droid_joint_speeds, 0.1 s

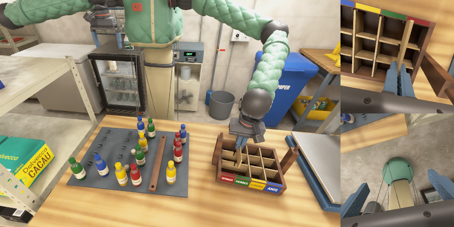R joints 79 44 -75 140 -90 101 -85, 488 -95 398, 0 0 -100, 0 -100 0, 110. L joints 59 61 -71 84 76 -80 18, 809 547 137, 0 0 -100, -8 -100 0, 3. Torso joints 919. Base. Camera 1276 360 643, -77 -14 -62, -18 98 -1

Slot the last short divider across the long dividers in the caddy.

[0.00, 0.00, 0.00, -0.01, 0.00, 0.00, 0.00, 0.00, -0.03, -0.17, -0.05, -0.27, 0.06, -0.15, -0.12, 1.00, -0.001, 0.000, 0.000, 0.00]
